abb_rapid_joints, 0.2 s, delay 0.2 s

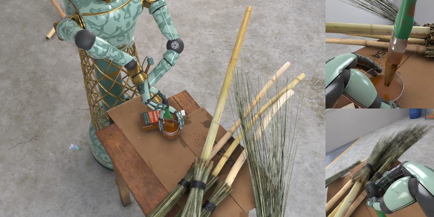R joints 119 2 42 110 37 58 31, 482 11 244, 53 65 -54, 67 -72 -21, 9, tips 13 26 105, 18 48 105, 4 48 104. L joints 56 7 70 76 6 85 -1, 460 41 48, 62 -31 -72, -45 -89 0, 64, tips 13 -2 105, 17 -78 105, 3 -79 105. Torso joints 554. Camera 1531 -519 1589, -58 29 -76, 50 87 -5
T_ROB_R: MoveAbsJ [118.5,2.1,42.5,109.8,37.4,58.2,30.6], vmax, fine, tool0;
T_ROB_R: g_MoveTo 9.4;
T_ROB_R: Set_thumb [12.8,25.9,104.6];
T_ROB_R: Set_index [17.6,47.5,104.5];
T_ROB_R: Set_middle [3.5,48.3,104.2];
T_ROB_L: MoveAbsJ [56.0,6.6,69.6,76.1,5.7,84.9,-0.8], vmax, fine, tool0;
T_ROB_L: g_MoveTo 63.8;
T_ROB_L: Set_thumb [12.8,-2.2,104.5];
T_ROB_L: Set_index [17.5,-77.9,105.2];
T_ROB_L: Set_middle [3.1,-79.3,105.2];
Set_torso [554.4];

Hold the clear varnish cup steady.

T_ROB_R: MoveAbsJ [112.0,4.4,40.5,107.1,29.9,55.4,33.9], vmax, fine, tool0;
T_ROB_R: g_MoveTo 0.0;
T_ROB_R: Set_thumb [12.7,38.6,100.6];
T_ROB_R: Set_index [17.2,41.2,102.0];
T_ROB_R: Set_middle [3.8,42.1,101.2];
T_ROB_L: g_MoveTo 48.9;
T_ROB_L: Set_thumb [12.7,-15.6,104.4];
T_ROB_L: Set_index [17.4,-69.0,105.5];
T_ROB_L: Set_middle [3.2,-75.8,105.2];
